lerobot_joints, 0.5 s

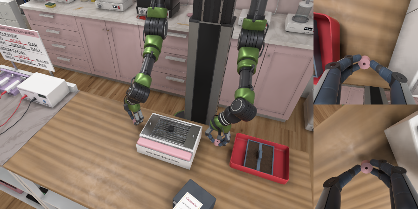R joints -9 18 52 -33 -93 -53, 513 -213 49, 1 0 -100, 40 92 1, 19, tips 0 -19 144, 12 18 146, -12 17 146. L joints 8 8 67 40 -80 77, 492 205 50, 0 0 -100, 7 -100 0, 18, tips 0 17 144, 12 -18 146, -12 -19 146. Torso joints 826. Base. Camera 1162 241 887, -65 -32 -69, -40 91 -5
{"right_j1.pos": -8.9, "right_j2.pos": 18.2, "right_j3.pos": 52.3, "right_j4.pos": -32.9, "right_j5.pos": -93.4, "right_j6.pos": -52.8, "right_grip.pos": 15, "right_thumb_x.pos": 0.0, "right_thumb_y.pos": -18.5, "right_thumb_z.pos": 144.3, "right_index_x.pos": 11.5, "right_index_y.pos": 18.2, "right_index_z.pos": 146.3, "right_middle_x.pos": -11.5, "right_middle_y.pos": 16.9, "right_middle_z.pos": 146.0, "left_j1.pos": 7.5, "left_j2.pos": 7.7, "left_j3.pos": 67.0, "left_j4.pos": 40.4, "left_j5.pos": -80.1, "left_j6.pos": 77.4, "left_grip.pos": 14, "left_thumb_x.pos": 0.0, "left_thumb_y.pos": 16.6, "left_thumb_z.pos": 144.1, "left_index_x.pos": 11.5, "left_index_y.pos": -18.1, "left_index_z.pos": 146.3, "left_middle_x.pos": -11.5, "left_middle_y.pos": -18.6, "left_middle_z.pos": 146.3, "t1.pos": 826.2, "forward.pos": 0.0, "left.pos": 0.0, "turn_left.pos": 0.0}

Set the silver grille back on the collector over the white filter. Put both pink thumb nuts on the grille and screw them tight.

{"right_j1.pos": -8.9, "right_j2.pos": 17.3, "right_j3.pos": 55.4, "right_j4.pos": -33.0, "right_j5.pos": -95.4, "right_j6.pos": -54.0, "right_grip.pos": 3, "right_thumb_x.pos": 0.0, "right_thumb_y.pos": -8.8, "right_thumb_z.pos": 141.4, "right_index_x.pos": 11.5, "right_index_y.pos": 9.2, "right_index_z.pos": 143.7, "right_middle_x.pos": -11.5, "right_middle_y.pos": 8.7, "right_middle_z.pos": 143.5, "left_j1.pos": 7.5, "left_j2.pos": 7.1, "left_j3.pos": 69.4, "left_j4.pos": 40.2, "left_j5.pos": -81.5, "left_j6.pos": 78.7, "left_grip.pos": 2, "left_thumb_x.pos": 0.0, "left_thumb_y.pos": 0.3, "left_thumb_z.pos": 137.0, "left_index_x.pos": 11.5, "left_index_y.pos": -2.9, "left_index_z.pos": 140.6, "left_middle_x.pos": -11.5, "left_middle_y.pos": -3.4, "left_middle_z.pos": 140.6, "t1.pos": 826.2, "forward.pos": 0.2, "left.pos": -0.1, "turn_left.pos": 0.0}
